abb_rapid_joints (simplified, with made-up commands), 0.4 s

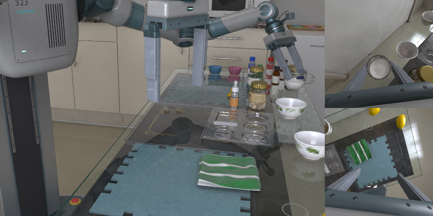R joints 101 16 -87 80 -81 98 -115, 655 -34 984, 0 0 -100, 0 -100 0, 128. L joints 19 67 6 78 75 -77 -23, 610 720 855, 57 -10 -82, -17 -99 0, 77. Torso joints 600. Camera 1082 -575 1189, -61 71 -34, 76 65 1
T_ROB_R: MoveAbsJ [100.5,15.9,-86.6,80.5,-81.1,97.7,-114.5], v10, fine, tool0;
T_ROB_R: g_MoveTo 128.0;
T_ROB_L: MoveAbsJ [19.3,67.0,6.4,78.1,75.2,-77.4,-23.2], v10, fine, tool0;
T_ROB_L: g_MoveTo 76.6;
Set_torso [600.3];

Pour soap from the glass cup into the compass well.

T_ROB_L: MoveAbsJ [25.6,66.7,1.3,92.7,70.5,-82.4,-4.8], v300, fine, tool0;
T_ROB_L: g_MoveTo 66.5;
